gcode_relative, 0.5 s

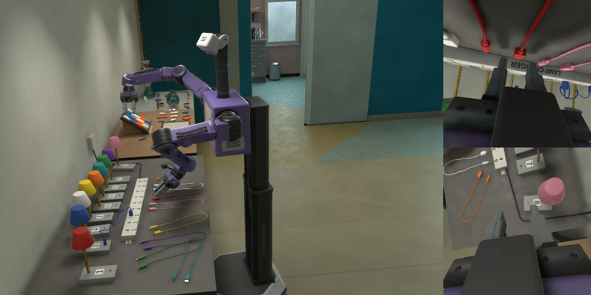R 532 -469 1152, 6 64 -77, 99 -15 -5, 40. L 415 40 856, 76 8 -64, -10 100 0, 31. Base. Camera 385 1820 1757, -16 -92 -36, -98 19 -4

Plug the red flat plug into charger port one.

T2 G91 G1 X1.0 Y-0.2 Z-8.9 A0.3 B0.3 C-0.3 S31.5
